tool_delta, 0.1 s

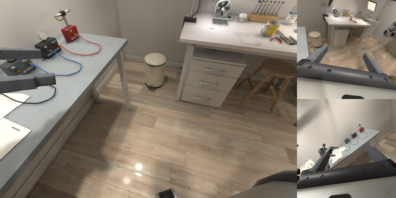R 185 -30 247, -85 21 49, 53 32 79, 110. L -218 160 232, 73 34 59, 64 -4 -77, 110. Base. Head -16 49. Camera 445, 0 75 66, 100 0 0

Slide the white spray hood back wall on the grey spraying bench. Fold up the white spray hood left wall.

R500501501500500500500 L500499501500500500500 B535500499
